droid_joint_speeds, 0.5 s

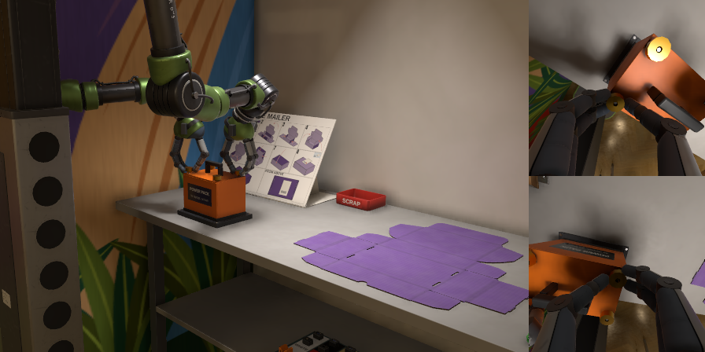R joints -13 5 89 40 -96 89, 464 -62 947, 0 0 -100, 31 -95 0, 17, tips 0 -19 145, 12 15 146, -12 16 146. L joints -20 -15 109 28 -64 135, 382 62 945, -1 0 -100, 50 -87 0, 17, tips 0 18 144, 12 -17 146, -12 -16 146. Torso joints 813. Base. Camera -584 -1236 1285, 68 70 -22, 72 -70 1

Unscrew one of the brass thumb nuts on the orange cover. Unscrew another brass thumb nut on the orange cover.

[-0.12, -0.28, 0.31, -0.46, 1.04, 1.56, 0.79, 0.000, -0.007, 0.000, 0.000, 0.014, 0.001, 0.000, 0.013, 0.000, 0.12, 0.29, -0.26, 0.38, -1.11, -1.49, 0.80, 0.000, 0.007, 0.001, 0.000, -0.007, 0.000, 0.000, -0.009, 0.000, 0.000, 0.000, 0.000, 0.000]
